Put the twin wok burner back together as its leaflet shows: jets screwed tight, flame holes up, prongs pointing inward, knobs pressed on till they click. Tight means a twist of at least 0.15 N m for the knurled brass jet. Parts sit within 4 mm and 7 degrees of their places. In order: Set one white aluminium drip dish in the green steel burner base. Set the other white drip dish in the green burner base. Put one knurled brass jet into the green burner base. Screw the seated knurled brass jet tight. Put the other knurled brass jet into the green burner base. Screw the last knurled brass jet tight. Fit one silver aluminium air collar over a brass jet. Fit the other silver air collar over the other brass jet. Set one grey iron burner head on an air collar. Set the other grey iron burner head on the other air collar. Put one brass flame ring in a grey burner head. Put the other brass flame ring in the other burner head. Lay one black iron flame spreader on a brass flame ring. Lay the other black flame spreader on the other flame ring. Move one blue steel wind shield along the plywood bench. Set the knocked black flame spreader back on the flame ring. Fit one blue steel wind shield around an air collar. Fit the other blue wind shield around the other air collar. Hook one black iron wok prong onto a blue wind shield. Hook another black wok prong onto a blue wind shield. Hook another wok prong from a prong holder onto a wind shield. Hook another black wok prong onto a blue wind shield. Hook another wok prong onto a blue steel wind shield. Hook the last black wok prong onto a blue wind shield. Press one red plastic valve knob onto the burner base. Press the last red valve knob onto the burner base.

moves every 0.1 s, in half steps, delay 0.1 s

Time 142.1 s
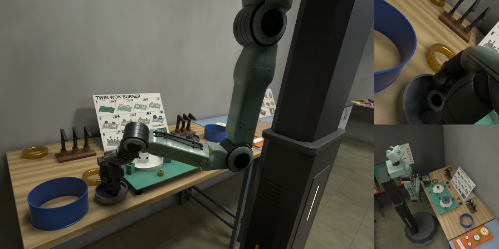C517 R445614413500600499434501575033t520529649i531581650m508581650r487548580e549574418

Rt500504500i500499500m500500499
Rt500505499i499497499m500497499r500500499
Rt501515496i499492498m500492497r500500497
Rt502525492i498487496m499487495r500500496
Rt502526492i498486496m499486495
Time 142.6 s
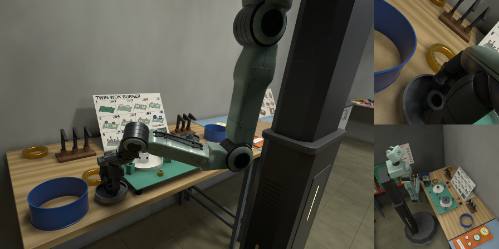C517 R445615413500600499434501575028t520532648i531579650m508579650r487548578e549574418

Rt502527492i498485496m499486495r500500496
hold
R500494500r500500497
R499472502r500501497
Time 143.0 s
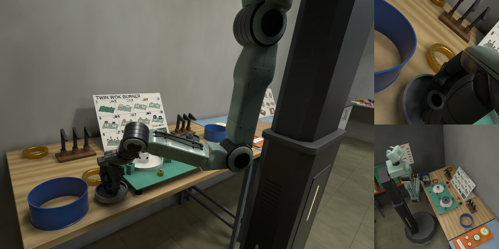C517 R445614413500600499434500575027t520532648i531578650m507577650r487548574e549574418

R502444505
R505418518500504500500r500501497
R511402535500508500500
R517410555500510500500r500501497
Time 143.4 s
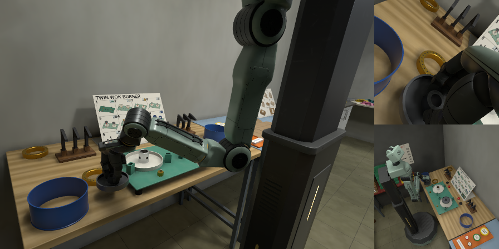C517 R446602416500600499435501576026t519532648i531578650m507577650r487549570e548574418

R525430574500514500500
R530454587501516498500
R534470593503518499500r499502499
R535482596502520501500
